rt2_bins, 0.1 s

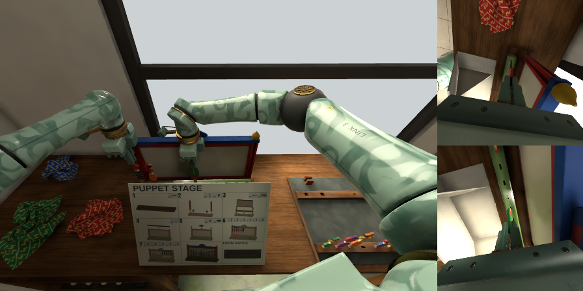R 506 -58 222, 0 0 -100, 96 -29 0, 4. L 565 143 249, 0 0 -100, 96 -28 0, 4. Base. Camera 105 -25 689, 69 -22 -69, -31 -95 0

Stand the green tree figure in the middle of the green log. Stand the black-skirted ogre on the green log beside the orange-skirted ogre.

0 128 128 126 128 128 128 255 128 128 127 128 128 128 255 128 128 128
